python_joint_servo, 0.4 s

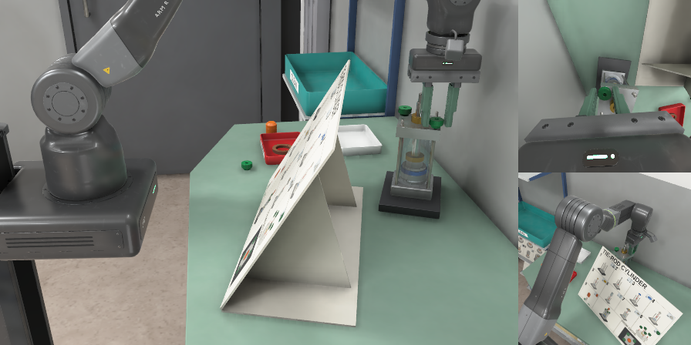R joints -3 51 54 0 75 -81, 702 -29 178, 0 0 -100, -99 11 0, 28. Torso joints 502. Base. Camera 373 -956 531, 1 90 -44, 100 -2 -2
arm.servo_j([-0.057, 0.887, 0.942, -0.002, 1.312, -1.405])
arm.gripper.move(0.028)
torso.move(0.502)
base.move(0.000, 0.000, 0.000)

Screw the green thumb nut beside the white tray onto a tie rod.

arm.servo_j([-0.056, 0.885, 0.944, 0.002, 1.308, -2.374])
